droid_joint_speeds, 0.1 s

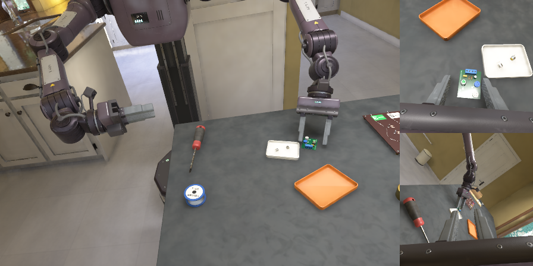R joints 76 16 -98 46 -9 76 -174, 593 66 193, -31 95 -8, 50 23 83, 27. L joints 50 80 -77 77 -26 16 -110, 558 509 17, 60 -24 -76, -36 -93 0, 54. Torso joints 768. Camera 1172 293 537, -79 -14 -59, -6 99 -16

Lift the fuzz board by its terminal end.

[0.00, 0.00, 0.00, 0.00, 0.00, 0.00, 0.00, 0.76, 0.01, 0.00, 0.00, 0.06, -0.06, -0.04, -0.01, 0.51, 0.000]
